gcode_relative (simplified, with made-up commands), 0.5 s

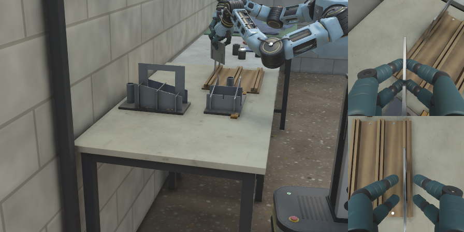R 550 -323 199, 5 47 -88, 99 -10 0, 21, tips 19 -19 131, 19 19 131, -19 19 131, -19 -19 131. L 544 -46 206, 31 -51 -80, -86 -51 -1, 0, tips 18 5 129, 19 -9 130, -19 -8 129, -19 6 128. Base. Camera 452 1984 597, 13 -93 -35, -99 -14 1

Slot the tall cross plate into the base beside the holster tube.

T1 G91 G1 X0.0 Y0.0 Z0.0 A0.0 B0.0 C0.0 S21.8
T2 G91 G1 X-20.8 Y59.9 Z0.4 A0.4 B-0.3 C20.0 S0.0
